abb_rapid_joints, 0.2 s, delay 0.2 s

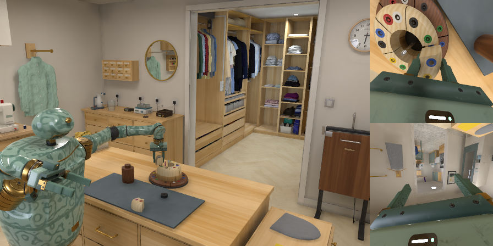R joints 53 140 -21 144 81 -22 58, 401 -354 1296, 96 6 -29, -12 97 -21, 110. L joints 85 90 -76 74 -126 111 -130, 365 664 991, 0 0 -100, -98 -21 0, 45. Torso joints 314. Base. Camera 829 -1056 1671, -16 96 -23, 99 17 1
T_ROB_R: MoveAbsJ [52.9,140.1,-21.0,143.6,80.8,-22.0,58.2], vmax, fine, tool0;
T_ROB_R: g_MoveTo 110.0;
T_ROB_L: MoveAbsJ [85.4,90.5,-76.1,73.7,-126.1,111.2,-130.5], vmax, fine, tool0;
T_ROB_L: g_MoveTo 45.1;
Set_torso [313.6];
Set_base [0.0,0.0,0.0];

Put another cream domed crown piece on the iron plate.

T_ROB_L: MoveAbsJ [84.8,90.5,-76.6,73.9,-125.1,109.8,-129.6], vmax, fine, tool0;
T_ROB_L: g_MoveTo 34.4;
